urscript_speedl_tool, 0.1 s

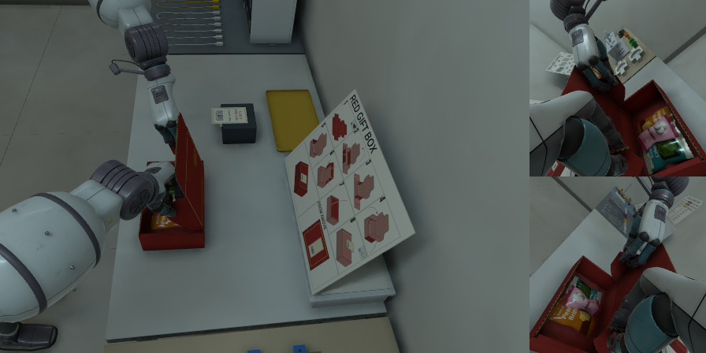R -158 772 528, 24 97 1, 11 -4 99, 0, tips 21 43 153, 29 61 154, 6 66 154. L -176 771 738, 24 97 3, -28 4 96, 0, tips 21 -45 153, 29 -63 154, 5 -66 154. Base. Camera 953, 6 77 63, 100 -8 0

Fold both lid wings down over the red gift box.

speedl(in_tool([0.062, -0.011, 0.024, -0.13, -0.54, -0.07]), a=5) # right
rq_move(255) # right
set_thumb([0.000, 0.000, 0.000]) # right
set_index([0.000, 0.000, 0.000]) # right
set_middle([0.000, 0.000, 0.000]) # right
speedl(in_tool([0.071, 0.007, 0.023, 0.15, -0.55, 0.00]), a=5) # left
rq_move(255) # left
set_thumb([0.000, 0.000, 0.000]) # left
set_index([0.000, 0.000, 0.000]) # left
set_middle([0.000, 0.000, 0.000]) # left
set_base([0.000, 0.000, 0.00])
